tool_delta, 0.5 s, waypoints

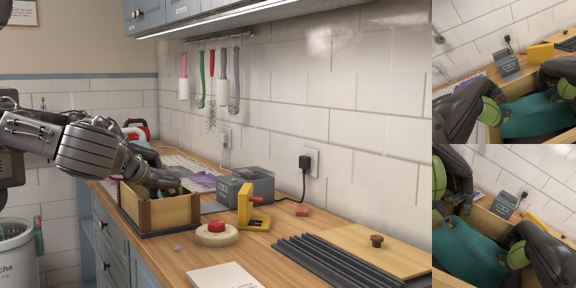R -128 359 1108, 15 95 29, 87 -27 42, 13, tips 15 27 124, 15 66 126, 6 44 74, -10 40 66, -22 39 60. L -186 324 1209, 28 93 -22, -89 17 -43, 13, tips 15 -27 124, 15 -66 125, 6 -43 74, -10 -40 66, -22 -39 59. Base. Camera 406, 0 17 99, 100 1 0

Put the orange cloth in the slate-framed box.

R505505480505503501501t500499501i500500499m500500500r500500500l500500500 L504497484497499499501t500500500i500501500m500500500r500500500l500500500 B500500500
